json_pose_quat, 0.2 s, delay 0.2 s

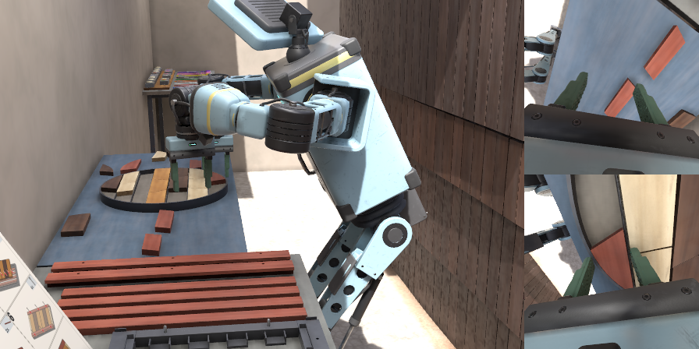R 357 -99 41, 0 0 -100, 100 1 0, 55. L 422 332 134, 0 0 -100, 97 26 0, 70. Base. Camera 379 1873 583, -8 -96 -27, -100 9 -2
{"right": {"position": [0.357, -0.099, 0.041], "rotation": [0.000, -0.705, -0.710, 0.001], "gripper": 0.055}, "left": {"position": [0.422, 0.332, 0.134], "rotation": [0.001, 0.609, 0.793, 0.002], "gripper": 0.070}, "base": [0.000, 0.000, 0.000]}

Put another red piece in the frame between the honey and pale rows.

{"right": {"position": [0.359, -0.134, 0.059], "rotation": [0.000, -0.705, -0.709, 0.000]}}
